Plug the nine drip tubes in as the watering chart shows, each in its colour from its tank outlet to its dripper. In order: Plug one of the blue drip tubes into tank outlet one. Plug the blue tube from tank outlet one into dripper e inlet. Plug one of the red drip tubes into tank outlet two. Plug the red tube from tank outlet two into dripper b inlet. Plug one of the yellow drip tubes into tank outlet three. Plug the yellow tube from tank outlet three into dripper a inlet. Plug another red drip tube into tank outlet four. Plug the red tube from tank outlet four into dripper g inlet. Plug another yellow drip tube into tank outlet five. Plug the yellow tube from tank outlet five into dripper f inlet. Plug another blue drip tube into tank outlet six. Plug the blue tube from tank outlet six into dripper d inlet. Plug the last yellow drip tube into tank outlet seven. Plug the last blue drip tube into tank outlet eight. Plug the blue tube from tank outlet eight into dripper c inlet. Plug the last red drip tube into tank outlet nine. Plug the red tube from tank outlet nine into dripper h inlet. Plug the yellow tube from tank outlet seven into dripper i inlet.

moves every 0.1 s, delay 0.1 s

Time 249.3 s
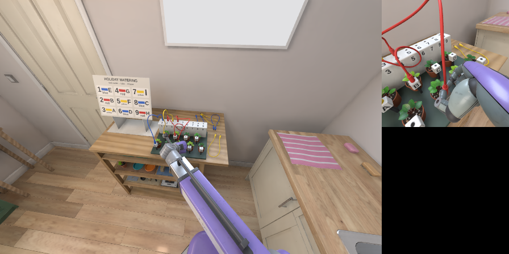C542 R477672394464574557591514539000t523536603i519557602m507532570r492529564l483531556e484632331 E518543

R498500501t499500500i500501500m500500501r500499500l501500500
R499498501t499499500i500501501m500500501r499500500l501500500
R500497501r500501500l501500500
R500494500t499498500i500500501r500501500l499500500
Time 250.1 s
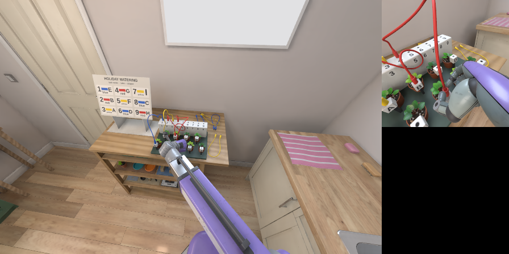C542 R477667394464574557591514539001t522531604i519561603m507532571r492529565l483531556e485627331 E518543

Rt498501500i500501501m500501508r499500503l500499506
Rt497501500m500502509r499499507l499501507
Ri499501501m500501506r499499506l500501505
Rm500501503r500500505l500502509
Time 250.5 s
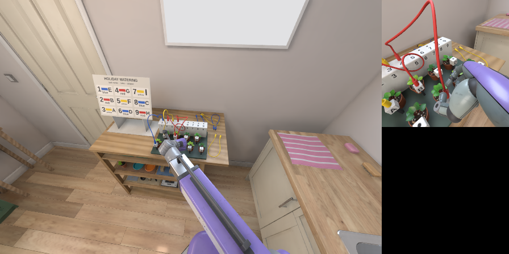C542 R477666394464574557591514539002t519532603i519563604m507534579r492529571l482531562e485626331 E518543

R501499500t499502501m499503507r500503506l500502508
R501499502t500504499i501496499m499502506r500502503l500501505
Rt499501500i500499500m500502505r500502502l500501503
R501500501t499503500i500496500m500501502
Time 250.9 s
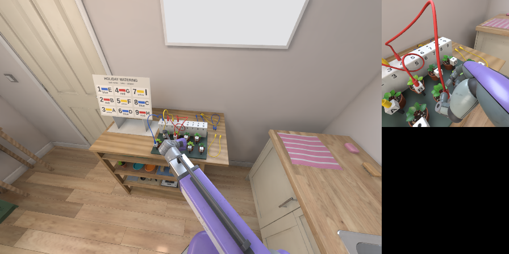C542 R477666394464574557591514539001t518533604i518563604m506536585r492531577l482532569e485626331 E518543

Rt499503501i500497500
hold
Rt501503499i501497499
Rt501509494i502490494m500499497r500499496l501499498
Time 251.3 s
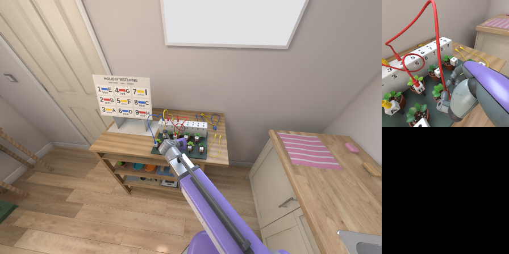C542 R477666394464574557591514539000t517536604i519559604m506536586r492532578l482532570e485626331 E518543

Rt502516489i503484488m500498496l501499496
Rt501512493i502488492m500498496r500499496l502499496
R501500500t501507496i502492495m500498496r500499496l502499496
R502504500t500504498i500495497m500498496r500499496l501499496
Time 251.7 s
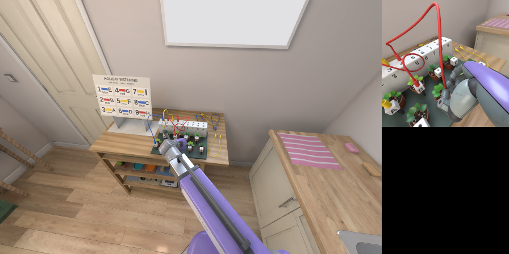C542 R477666394464574557591514539000t518539603i521556603m506534582r492531575l483531566e485626331 E518543

R502507499t500503499i499496498m500499496r500499496l501499496
R501508498t500502500i498497499m500499496r500499496l501499496
R501510499t499502500i499498499m500499496r500499496l500500498
R501511499t499501500i499498500m500500498l500501500
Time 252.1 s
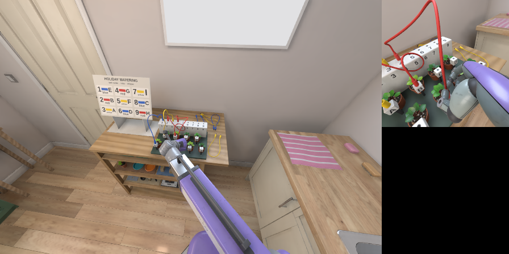C542 R477667394464574557591514539000t519538603i520555602m506533577r492529570l484530561e485628332 E518543

R500511499i500499500m500501501r499500499l500501503
R500513499t498501501i500499501m500501503r499501501l500501504
R500514500m500501504r500501502l500501504
Rt498503500i500497501m500501502
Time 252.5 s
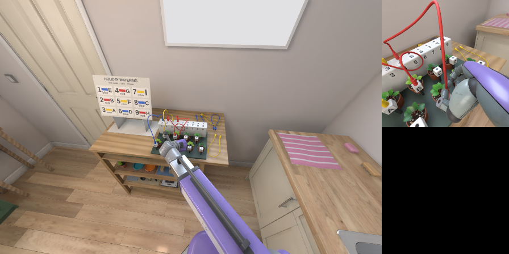C542 R477668394464574557591513539000t520538602i520556600m506533578r492530571l483531563e484629332 E518543

Rt497505499i500496500m500500498r500500496l501500499
Rt497505499i500495500m500499496r500499496l501500497
Rm500499496r500499496l501500496
Rt498506499m500499496r500499496l501500497
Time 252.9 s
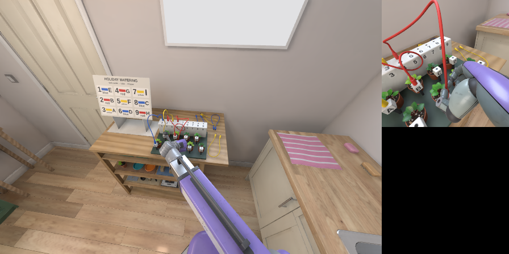C542 R477668394464574557591513539000t521538602i520555600m506534577r492530570l483531562e484629332 E518543

R499514501m500499496r500499496l500500497
R499515501m500499496r500500496
Rt497506499m500500497
R498515501
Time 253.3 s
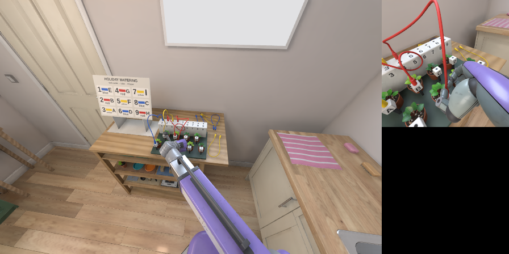C542 R477668394464574557591513539000t522538602i520555600m507532572r492529565l483531557e484629332 E518543

hold
hold
R500507500t497505499i500496501m500500501l500500501
R501501500t497501501i500501503m500501507r499500503l500500502
R501499500t497496503i499506504m500500510r499501507l500501507
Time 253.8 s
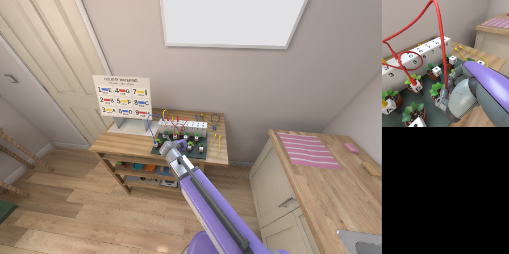C542 R477668394464574557591514539000t521538602i520555600m507533571r492529565l482531557e485628331 E518543

R501499500t496494502i498508504m500502508r500500508l500500508
R502499500t496494501i498509504r500500506
R502497500t498496500i499504502m500501503r500500505l500501503
R501495499t500499499i500501500m500501503r500501503l500501502
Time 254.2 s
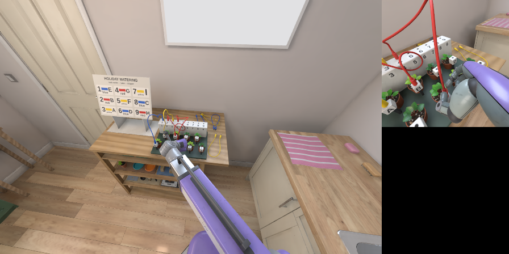C542 R478668394464574557591514539001t518533605i518563605m507534580r492529573l482531565e485627331 E518543

R501494499m500501503r499502503l500501505
Rm500501503
Rm499501503l500501502
Rm499501503l500501502
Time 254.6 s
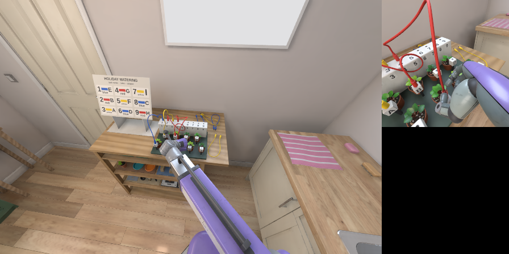C542 R478666393464574557591514539003t518532604i518564605m507535584r491531578l482532569e486626331 E518543

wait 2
R499499501
R498499502t501505499i501495498m500500499r500500498l501500500
R499499502t500501500i500499500m500501500r500500499l500500501
Rt500504501i500496500
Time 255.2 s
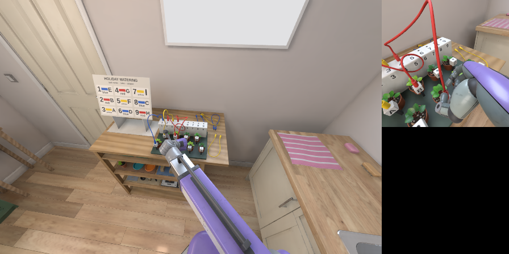C542 R477666394464574557591514539000t518534603i519562604m506536586r491531578l482532570e485626331 E518543

Ri500496500m500500501l500500501
Rt500503500
Rt500503499
Rt501508495i502491495m500499498r500499498l501500499
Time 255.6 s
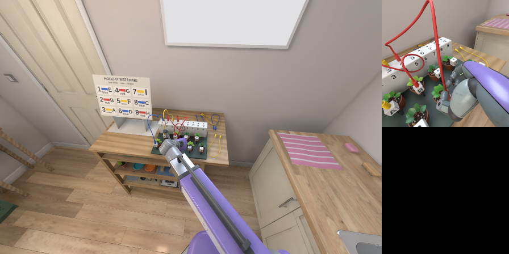C542 R477666394464574557591514539000t518537604i519558604m506536587r491531578l481532570e485626331 E518543

Rt502515490i504485489m500498496r501499496l502499496
R501500500t500500499i500501500m500501500r501500500l501500501
R501502500t499499501i499503501m500501502r500500501
R501506499
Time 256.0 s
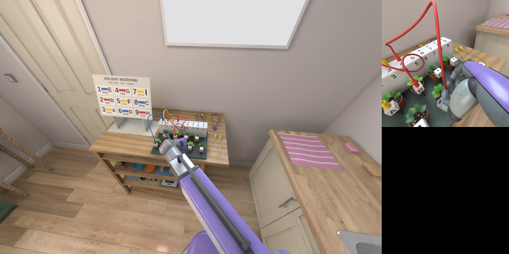C542 R477666394464574557591514539000t518538603i519556603m506536585r492531577l482532569e485626332 E518543

R500508498l500501501
R500507498t499500501i500501500
R500508499
R500509499t496500503
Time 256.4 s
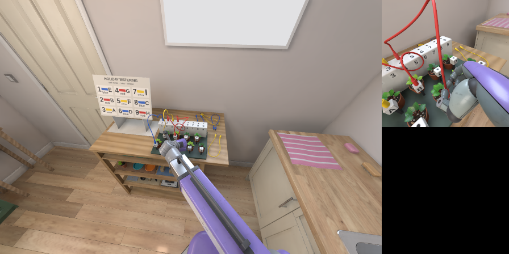C542 R477668394464574557591514539000t520539602i519559604m506536587r491531578l482532570e485628331 E518543

R500512499t497501501i500498499r500500499
R500514499t497505499i501494497m500499496r500499497l501499498
Rt497506498i501492496m500498496r500499496l501499496
R500510501t497507498m500498496r500499496
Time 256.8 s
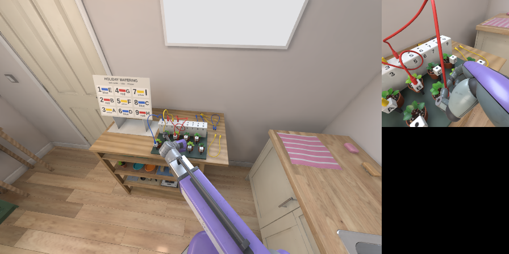C542 R477669394464574557591514539000t522539601i519559603m506536586r491531578l482532570e484629331 E518543

Ri502491496m500498496r500499496l501499496
Rt497508498m500498496r500499496l501499496
Rt497509497i502490496m501499496r500499496
R500505501t496507498i500492496l501500499
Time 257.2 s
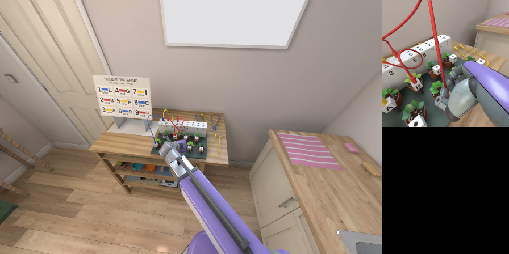C542 R477670394465574557591513539000t523539601i521558603m506533580r492529572l483530563e484630331 E518543

R500500501t495501500i499498499m500501503r500501502l500501502
R501496500t496493502i497505501m499503507r500501503l500500503
R501493499t496491502i498507502m499503508r500501503l499502507
R503492494t497491502i498508502m500501503r500501503
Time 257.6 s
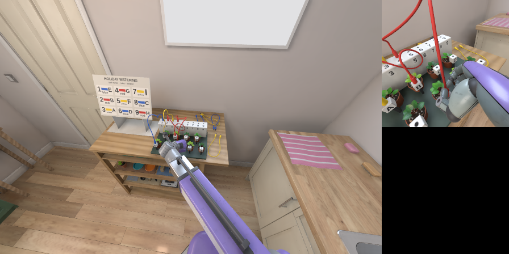C542 R477669393465574557591514539000t520538602i519559603m507534582r492530573l483531564e484629331 E518543

R508493484i499504501m500501502r500501503l500502505
R511488476t499499500l500501502
R512476473
R510462477l500500501
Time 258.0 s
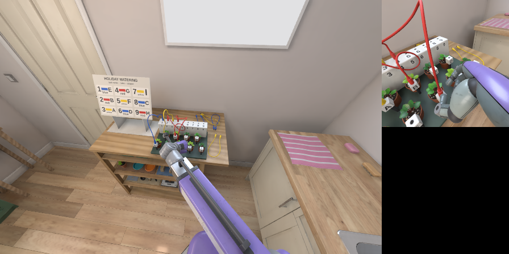C542 R479666388464574557591514539007t518529604i518566605m506536586r492531578l482532570e487626326 E518543

R508451483
R508445489499499499500
R510445494497496497500
R514456500495491495500
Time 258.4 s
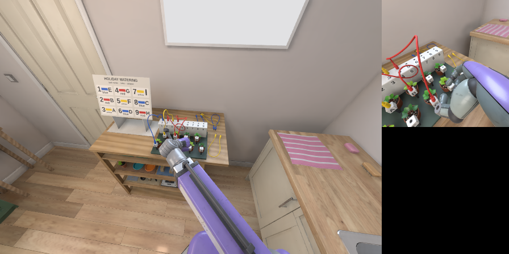C542 R483646381464575556591514540006t517530604i518566605m506536587r492531578l481532570e492607318 E518543

R517474506493487493500
R519491511492484492500
R519501514492483491500
R519506514492483491500
